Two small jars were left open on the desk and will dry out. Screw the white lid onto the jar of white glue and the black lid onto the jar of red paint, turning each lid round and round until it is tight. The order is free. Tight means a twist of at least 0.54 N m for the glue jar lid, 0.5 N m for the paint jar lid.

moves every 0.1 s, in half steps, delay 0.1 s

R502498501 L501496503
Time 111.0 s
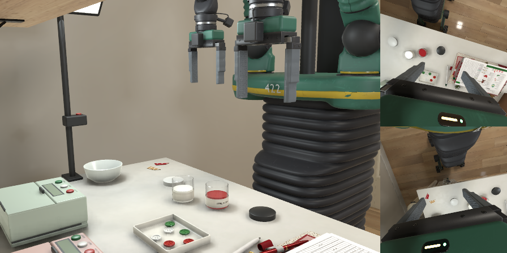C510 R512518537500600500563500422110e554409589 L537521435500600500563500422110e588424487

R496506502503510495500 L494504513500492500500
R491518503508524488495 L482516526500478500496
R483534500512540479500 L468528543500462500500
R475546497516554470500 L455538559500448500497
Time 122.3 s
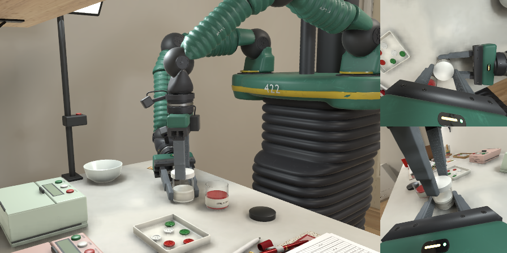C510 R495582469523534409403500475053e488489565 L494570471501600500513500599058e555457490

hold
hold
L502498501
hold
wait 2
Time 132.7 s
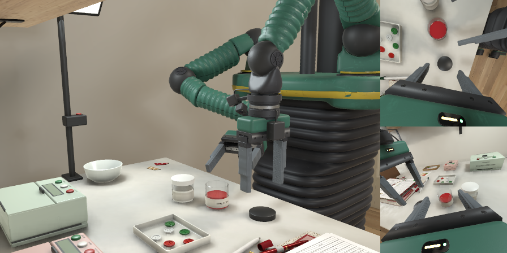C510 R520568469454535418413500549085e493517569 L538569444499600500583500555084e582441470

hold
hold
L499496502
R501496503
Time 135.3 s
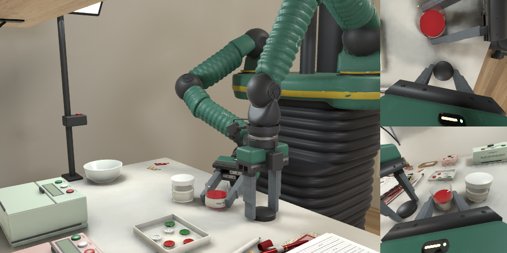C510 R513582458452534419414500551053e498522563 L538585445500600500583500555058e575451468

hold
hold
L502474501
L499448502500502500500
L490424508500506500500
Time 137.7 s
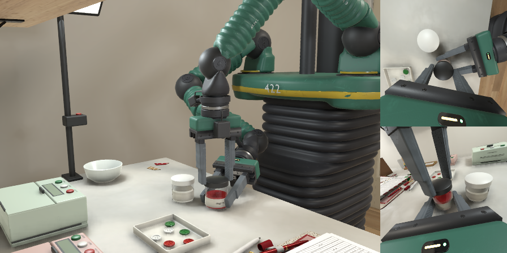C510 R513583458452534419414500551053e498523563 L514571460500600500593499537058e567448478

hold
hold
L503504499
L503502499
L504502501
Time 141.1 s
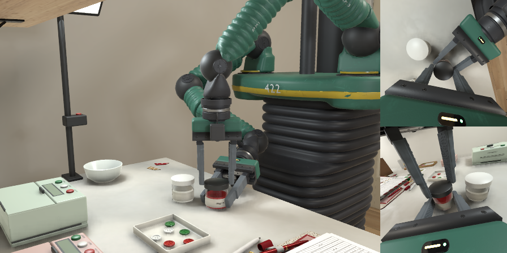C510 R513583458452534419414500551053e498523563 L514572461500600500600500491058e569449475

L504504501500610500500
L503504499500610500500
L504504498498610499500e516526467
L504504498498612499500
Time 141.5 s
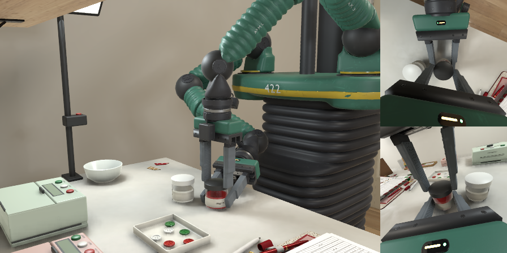C510 R513583458452534419414500551053e498523563 L514573461499600500562501421058e573452469

L504504498498612499500
L504504498498610499500
L503504499498610499500
L501504498498610499500e512530476
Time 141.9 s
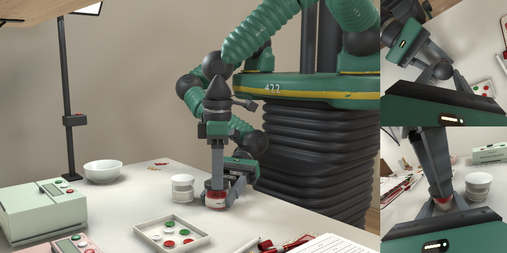C510 R513583458452533419414500551053e498523563 L515573460499600501484501401058e577456463

L501504498497610501500
L501504498499612502500
L501504498499612502500
L500504500497610501500
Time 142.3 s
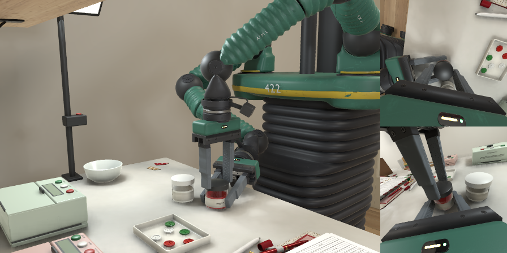C510 R513583458452534419414500551053e498523563 L514573460500600501417501444058e579460459

L500504500497610501500e509528484
L500504500499612502500
L500504500501612503500
L500504500499610502500
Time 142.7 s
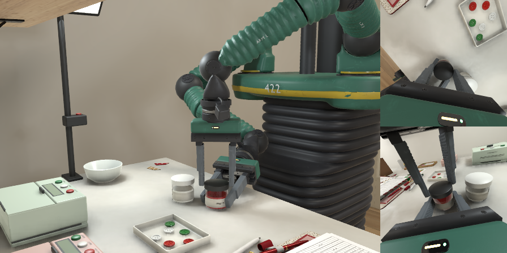C510 R513583458452534419414500551053e498523563 L514573460500600500403500523058e581465456

L500504500499608502500e509526487
L502504501500600500500
L502504501500588500500
L502504501500574500500
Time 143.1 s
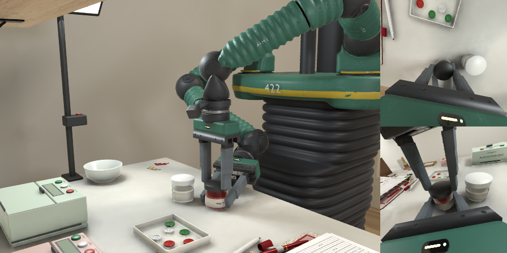C510 R513583458451534420415500552053e498523563 L514573460500600500444500583058e583468454

L502504501500562500500
L504504501500548500500e505516493
L506502499498536499500
L506502499498524499500
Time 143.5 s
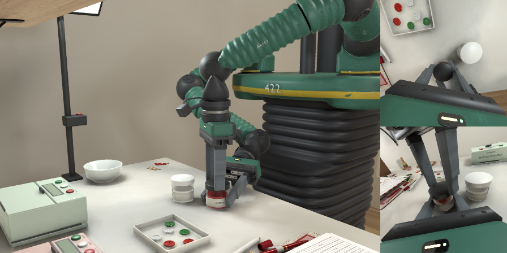C510 R513583458450534420415500553053e499523563 L513573461499600501479499598057e584470453

hold
hold
R502498501500500500500 L502498501500500500500
hold
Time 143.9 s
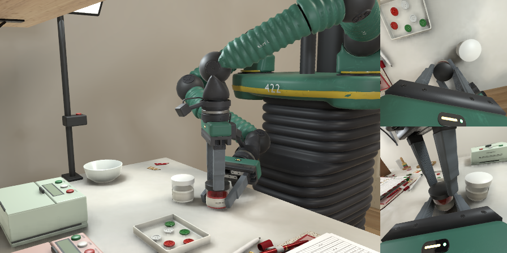C510 R513583458450534421415500553053e499523562 L513573461499600500484499599057e584471453

hold
hold
R499496502500498500526 L502500501498504499521
R499494504500494500500 L504498498498506499523
R507478515 L501482498
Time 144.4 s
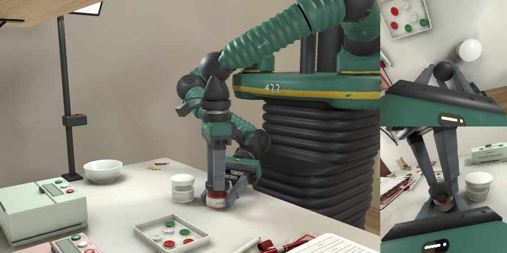C510 R513582458450534420415500553058e499523563 L514574460500600500485500599066e584471453

R516460526e486496524 L500460500500502500503
R523438540e482494529 L502436504
R529424549497500501506e480488530 L502420504500500500503
R530416552e484500537 L501416503
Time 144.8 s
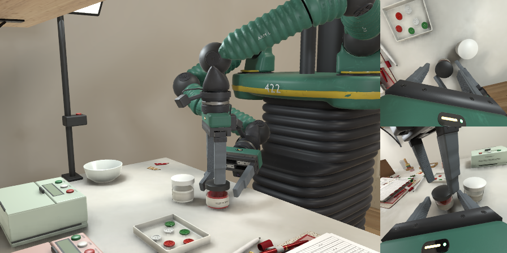C510 R516575463452535419414500551079e496521567 L514566460500600500487500599083e585466453

R528418551500500500504e489506536 L500418500
R524432543e497512529 L502432501
R518448530e503518524 L502450501
R509470516e507516515 L501472503
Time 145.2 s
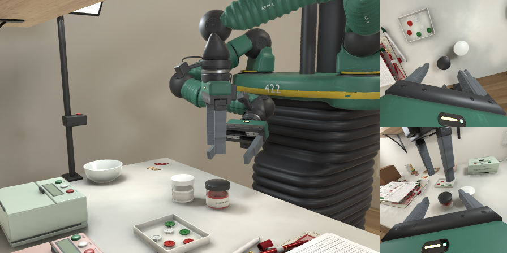C510 R522559474453535419414500550089e493521575 L514550460500600500487500599086e589458455

R503488507e504506505 L500488500500500500503
hold
L502498501
hold
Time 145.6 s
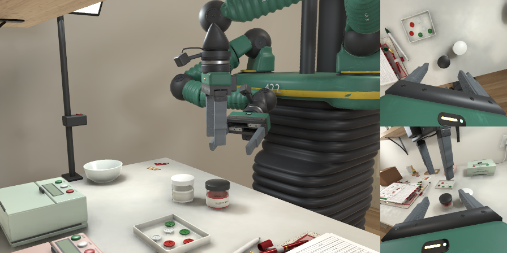C510 R523555476452534419414500551089e493523577 L514546460500600500487500599089e589456455

hold
hold
hold
hold
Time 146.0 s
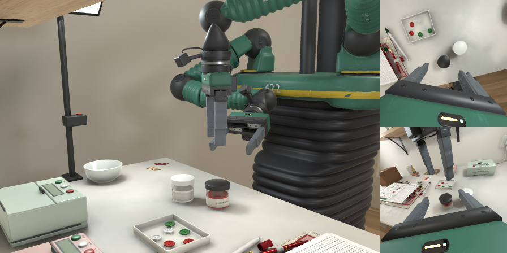C510 R523555476452534419414500551089e493523577 L514546460500600500487500599089e589456455

hold
hold
hold
hold
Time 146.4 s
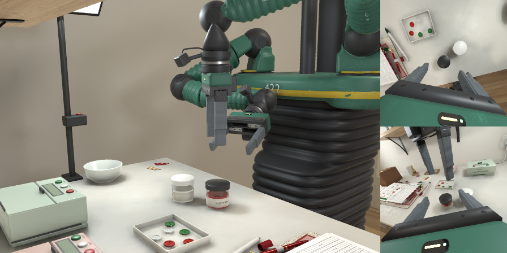C510 R523555476452534419414500551089e493523577 L514546460500600500487500599089e589456455

done
